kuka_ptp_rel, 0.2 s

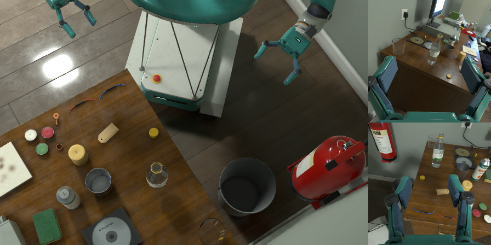R joints 31 5 128 74 59 34, 455 -222 316, 60 75 -29, 80 -60 12, 58. L joints 47 7 138 99 69 30, 452 319 311, 90 -44 -7, -42 -88 21, 96. Torso joints 516. Camera 1059 163 1531, -31 -3 -95, -23 97 4

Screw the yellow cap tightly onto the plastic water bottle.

R: PTP_REL {A1 -6.97, A2 1.68, A3 -2.42, A4 -4.83, A5 -7.99, A6 -4.79}
L: PTP_REL {A1 -4.22, A2 4.60, A3 0.12, A4 5.68, A5 -1.38, A6 -6.80}
